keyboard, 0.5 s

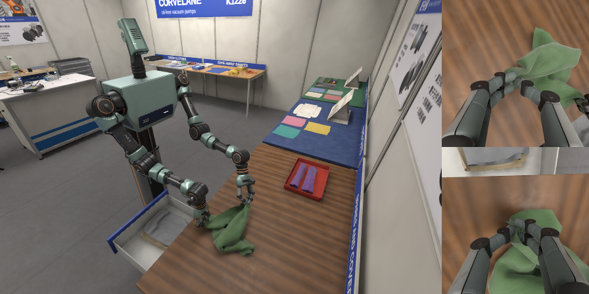R -104 873 629, 3 100 4, 52 -5 85, 0, tips 0 -6 146, 12 5 147, -12 5 147. L 119 793 699, 11 87 -47, -87 -15 -48, 0, tips 0 7 147, 12 -6 146, -12 -8 148. Base. Camera 1716, -1 55 84, 100 2 0

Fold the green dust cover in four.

R> d1 r9 i1 q1 l1 L> d1 r4 w6 k1 j1
